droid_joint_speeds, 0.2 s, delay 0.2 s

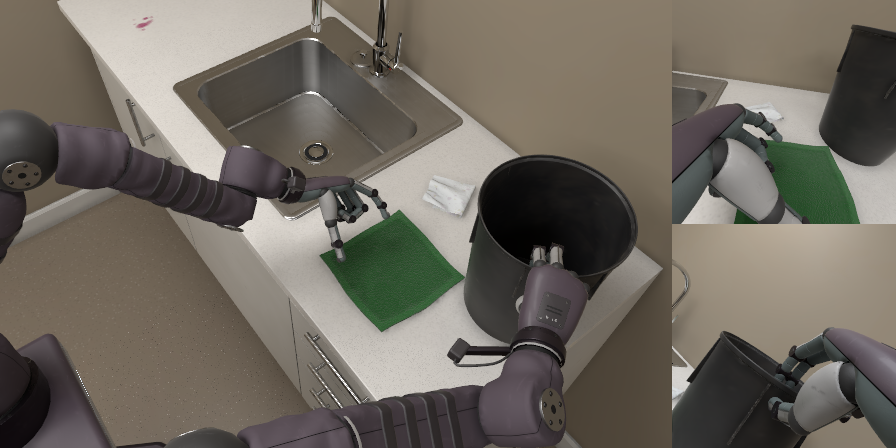R joints 4 33 -17 87 -75 -48 48, 810 -285 253, 63 38 -68, 59 34 73, 5, tips 15 37 139, 24 58 140, 6 55 141, -9 34 61, -22 34 55. L joints -33 41 -30 107 -49 -24 94, 725 10 106, 16 -71 -68, -98 -22 -1, 77, tips 15 21 138, 15 -106 140, 7 -35 80, -9 -32 70, -22 -32 63. Torso joints 536. Camera 299 -487 1000, 36 49 -80, 80 -59 0

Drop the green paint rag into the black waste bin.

[0.00, 0.00, 0.00, 0.00, 0.01, 0.00, -0.01, 1.00, 0.000, 0.000, 0.000, 0.000, 0.000, 0.000, 0.000, 0.000, 0.000, 0.000, 0.000, 0.000, 0.000, 0.000, 0.000, 0.01, 0.01, 0.00, -0.01, -0.03, -0.01, 0.03, 0.32, 0.000, 0.000, 0.000, 0.000, 0.000, 0.000, 0.000, 0.000, 0.000, 0.000, 0.000, 0.000, 0.000, 0.000, 0.000, 0.003]
